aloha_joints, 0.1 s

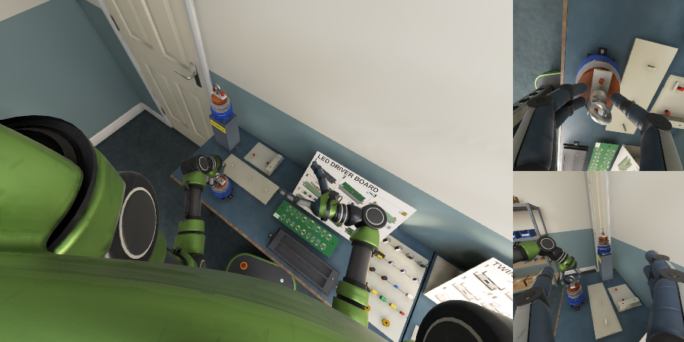R joints 4 -16 110 91 -102 4, 418 -12 398, 53 85 0, 85 -53 0, 126, tips 0 -75 146, 12 74 147, -12 74 147. L joints 24 -12 103 26 -59 137, 427 327 152, 1 0 -100, 98 -21 1, 35, tips 0 27 146, 12 -26 146, -12 -26 147. Torso joints 839. Camera 92 22 1025, 43 15 -89, 33 -94 0
[0.412, -0.215, 1.803, 0.456, -1.028, 2.389, 0.28, 0.000, 0.027, 0.146, 0.012, -0.026, 0.146, -0.012, -0.026, 0.147, 0.065, -0.274, 1.920, 1.586, -1.775, 0.075, 1.00, 0.000, -0.075, 0.146, 0.012, 0.074, 0.147, -0.012, 0.074, 0.147, 0.839]

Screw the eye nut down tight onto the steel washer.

[0.413, -0.209, 1.805, 0.447, -1.043, 2.396, 0.28, 0.000, 0.027, 0.146, 0.012, -0.026, 0.146, -0.012, -0.026, 0.147, 0.065, -0.274, 1.920, 1.586, -1.775, 0.075, 1.00, 0.000, -0.075, 0.146, 0.012, 0.074, 0.147, -0.012, 0.074, 0.147, 0.839]
